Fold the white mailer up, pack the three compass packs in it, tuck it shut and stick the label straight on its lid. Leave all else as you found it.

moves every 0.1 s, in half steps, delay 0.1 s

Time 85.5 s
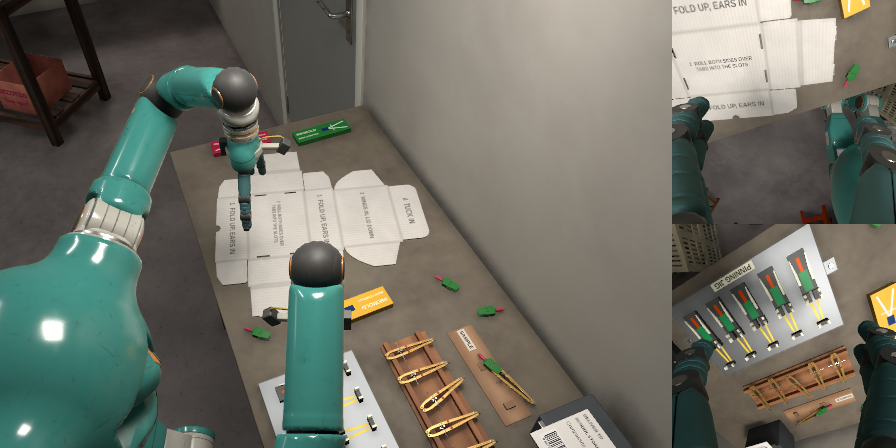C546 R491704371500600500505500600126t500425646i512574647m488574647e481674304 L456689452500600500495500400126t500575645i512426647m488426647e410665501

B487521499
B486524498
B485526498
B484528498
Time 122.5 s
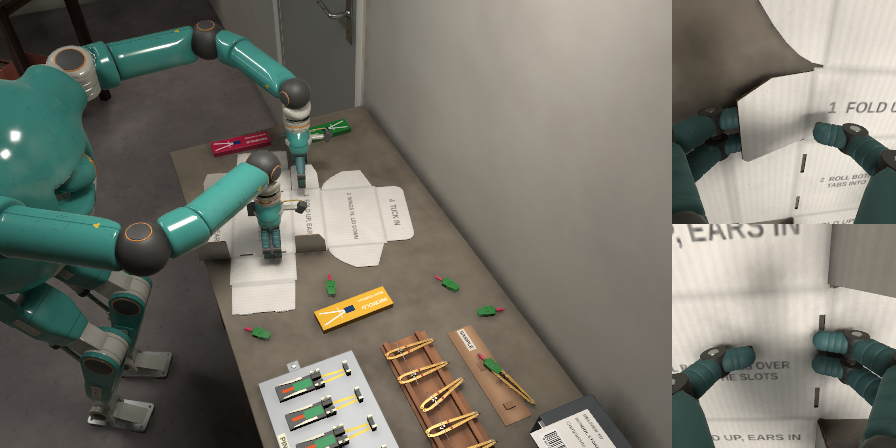C546 R462748473500600502508502400046t500468630i512531630m488531630e415685413 L475740518500599484507484401047t500532629i512468631m488469631e420678579

L508470440i500501500
Rm500505504 L510486434
L510502436
L508518442
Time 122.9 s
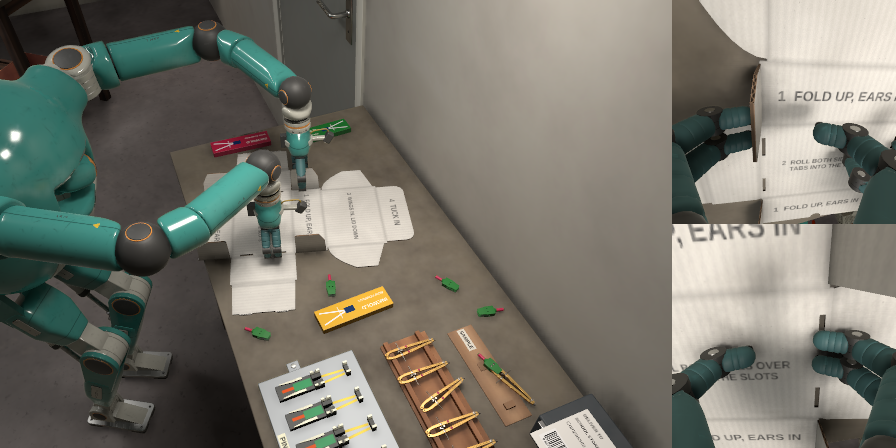C546 R462748473500600502508502400046t500468630i512531630m488531631e415685413 L476736506500599484507484401047t500532629i512468631m488468631e425676569

L507530452
L507536464
L505536477i500501500
R501516498 L504526487
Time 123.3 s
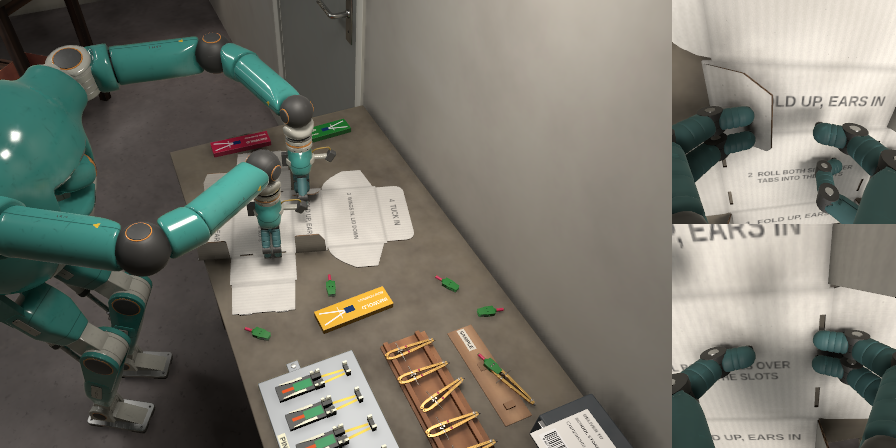C546 R462748473500600502508502400046t500468630i512531631m488531631e415685413 L477742497500599484507484401046t500532629i512469631m488469631e427680562

R501490498 L503492499
R499460497m500505503e500474492 L501454511i500501500
R493426496505500497500i500501500m500502500e500456481 L500424521501500503500
R480414492506500495500i500497497m500497497e492454464 L497416530505500506500
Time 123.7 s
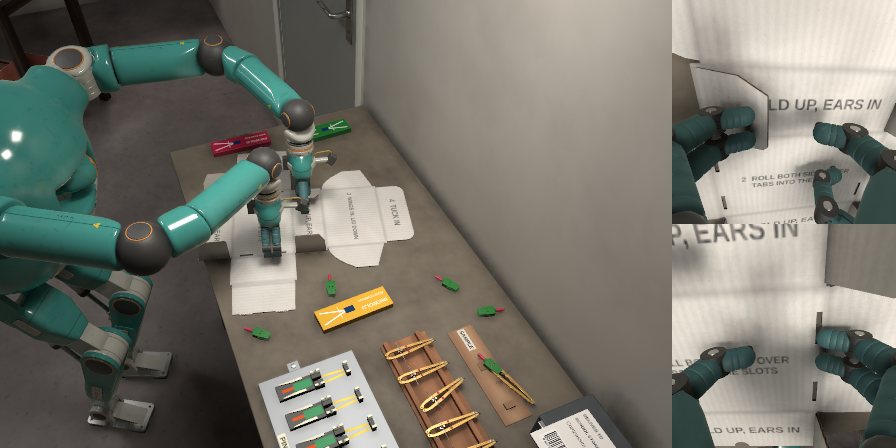C546 R461742472500600503509503400050t500468630i512535634m488535634e415680411 L477737497500599485507485401046t500532629i512469631m488469631e426676563

R455438477509502490500i500496497m500496497 L496438551508500515500
R434466465514502483500 L494468572513502525500
R420484456516502482500m500498499 L496484574514502528500i500499500
R414486454519502481500 L497488564512502523500
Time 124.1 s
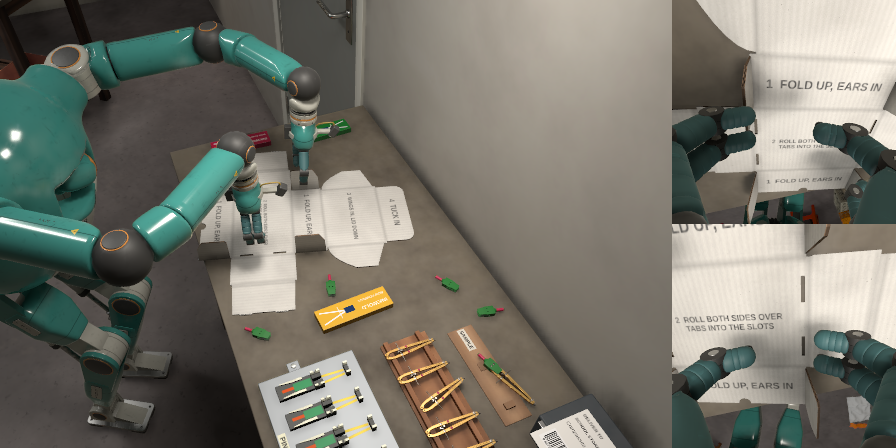C546 R450730467510599511508510401047t500468630i512531631m488532631e409676391 L476725510487599492507493400046t500532629i512470631m488469631e426671563

R419488458516502482500 L496494539508502515500
R433490466513502485500 L498498514
R460496481509500492500
R485500493
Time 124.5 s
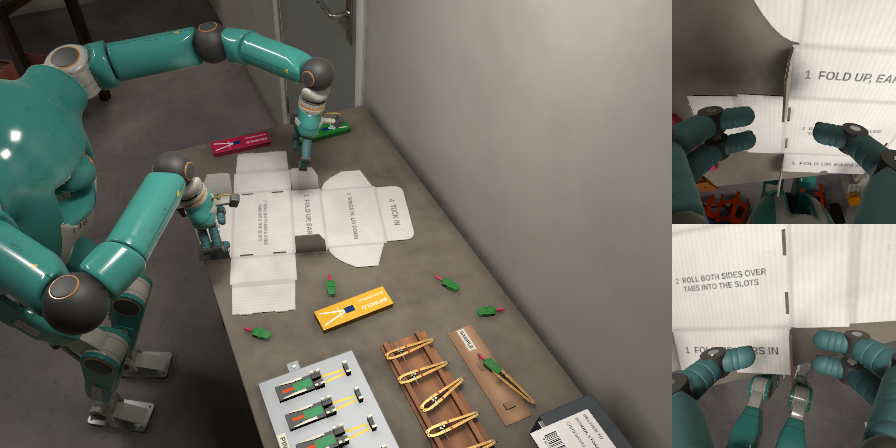C546 R435727459524595521508520402046t500468630i512531631m488531631e398676374 L476724517478598497507498400046t500532629i512469631m488469631e426671562

L502502501
hold
Rt500501500i500497500m500497500 L500502500t500496501i500503500m500503500
R499512502500500500500t500503500i500495500m500495500 L500512500t500493501i500505500m500505500
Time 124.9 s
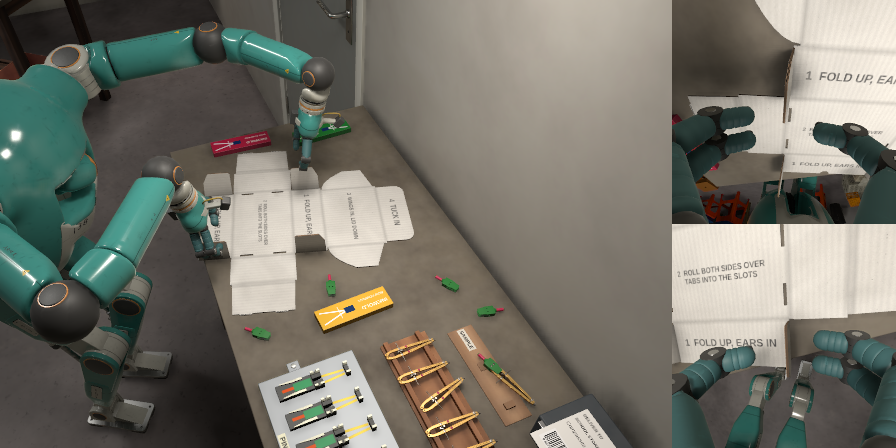C546 R434727458524595522509521403046t500468630i512531631m488531631e398676374 L476724517478598497507499400046t500532629i512469631m488469631e426671562

R499524502i500495500m500495500 L500528500i500505500m500505500
R499536504501500498500t500507500i500495500m500495500e501512503 L500542500t500495500i500505500m500505500
R501542504i500495500m500495500 L500548500i500505500m500505500
R499540504501500498500i500495500m500495500 L500544500t500498500i500505500m500505500
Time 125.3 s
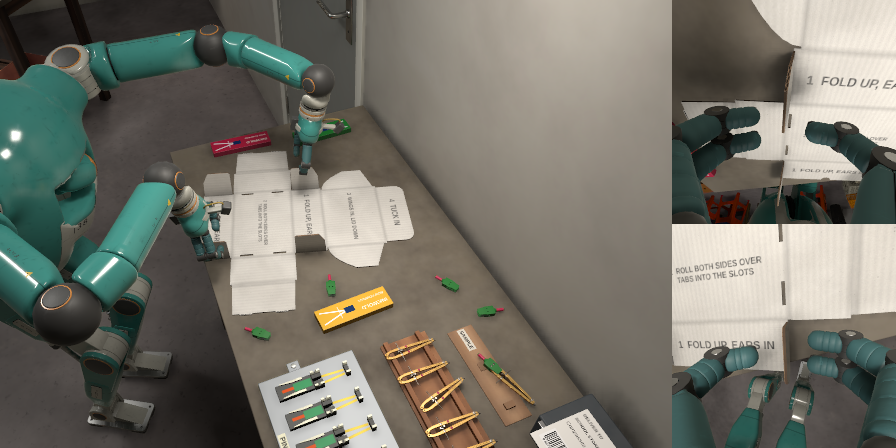C546 R434733459525594522509521403036t500473630i512526631m488526631e398679375 L476730517478598497507499400034t500525630i512474631m488475631e426674562

R499532502i500495500m500495500 L500538500501500498500t500498500i500505500m500505500
R499518502t500502500i500495500m500495500 L501522498t500498500i500505500m500505500
R500508500t500503500i500495500m500495500 Lt500497500i500505500m500505500
Rt500503500i500495500m500495500 Lt500497500i500505500m500505500
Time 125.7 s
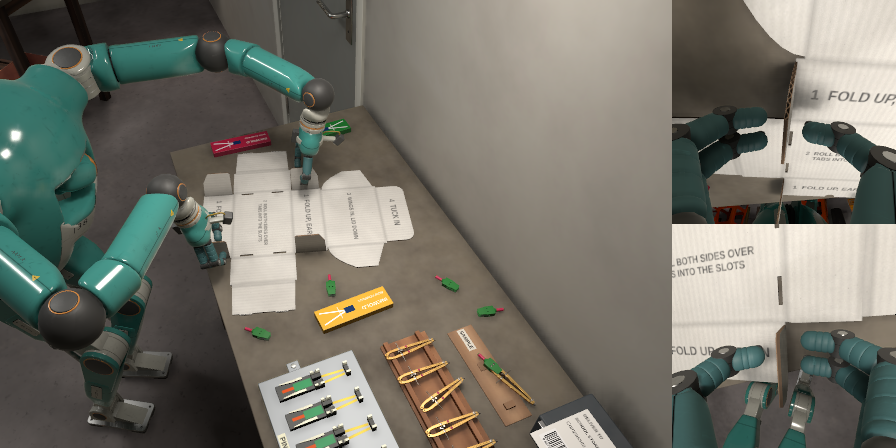C546 R434739460525594522509521403027t500476630i512520631m488520631e398682375 L476737517479598497507499400026t500523630i512480631m488480631e427677562

Rt500504500i500495500m500495500 Lt500496500i500505500m500505500
Rt500504500i500495500m500495500 Lt500496499i500505500m500505500
Rt500504500i500495500m500495500 Lt500496499i500505500m500505500
Rt500504500i500495500m500495500 Lt500496500i500505500m500505500
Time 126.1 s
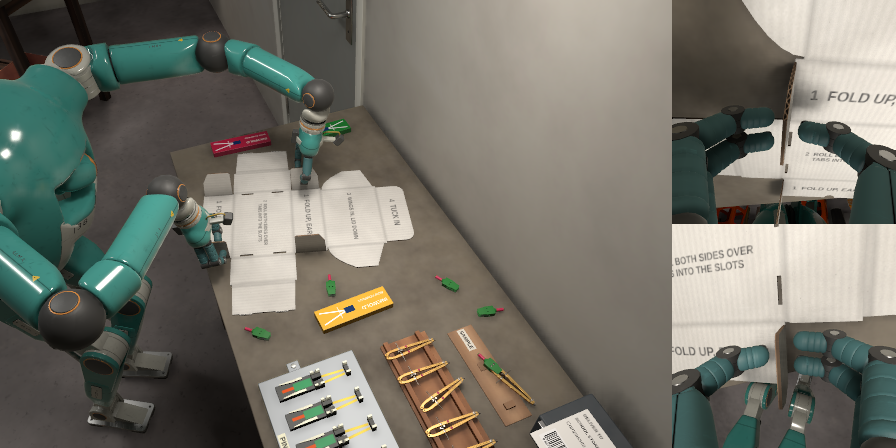C546 R434739459525594522509521403017t500480630i512514631m488514631e398682375 L476737517479598497507499400016t500519630i512486631m488486631e427677562

Rt500504500i500495500m500495500 Lt500496500i500505500m500505500
Rt500505500i500494500m500495500 Lt500496500i500505500m500505500
Rt500505500i500494500m500495500 Lt500496500i500505500m500505500
Rt500505500i500495500m500495500 Lt500496500i500505500m500505500
